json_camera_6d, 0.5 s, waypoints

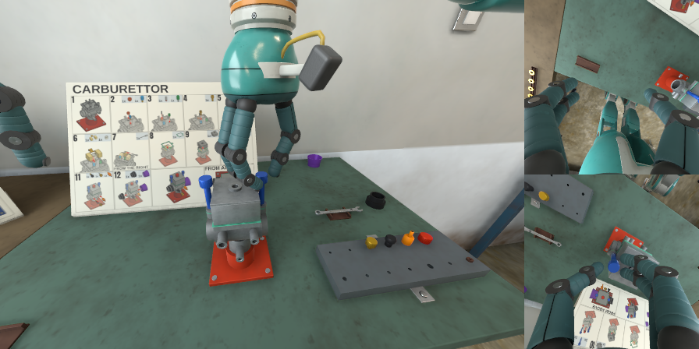R 2 -4 236, 0 87 48, -78 30 -55, 23, tips 0 -20 145, 12 20 146, -12 20 146. L -275 -8 146, 1 87 48, 87 -24 42, 95, tips 0 56 146, 12 -55 147, -12 -56 147. Base. Head -9 29. Camera 284, 0 -88 -48
{"right": {"position": [0.002, -0.004, 0.236], "rotation": [0.624, 0.377, -0.684, -0.781, 0.305, -0.545], "gripper": 0.023, "thumb": [0.000, -0.020, 0.145], "index": [0.012, 0.020, 0.146], "middle": [-0.012, 0.020, 0.146]}, "left": {"position": [-0.275, -0.008, 0.146], "rotation": [-0.487, -0.420, 0.766, 0.873, -0.242, 0.423], "gripper": 0.095, "thumb": [0.000, 0.056, 0.146], "index": [0.012, -0.055, 0.147], "middle": [-0.012, -0.056, 0.147]}, "base": [0.000, 0.000, 0.000], "head": [-0.150, 0.500]}

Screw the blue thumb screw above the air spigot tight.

{"right": {"position": [-0.001, -0.005, 0.237], "rotation": [0.976, -0.104, 0.194, 0.220, 0.473, -0.853], "gripper": 0.022, "thumb": [0.000, -0.020, 0.145], "index": [0.012, 0.021, 0.146], "middle": [-0.012, 0.020, 0.146]}, "left": {"position": [-0.275, -0.008, 0.146], "rotation": [-0.487, -0.420, 0.766, 0.873, -0.242, 0.423], "gripper": 0.095, "thumb": [0.000, 0.056, 0.146], "index": [0.012, -0.055, 0.147], "middle": [-0.012, -0.056, 0.147]}, "base": [0.000, 0.000, 0.001], "head": [-0.147, 0.499]}
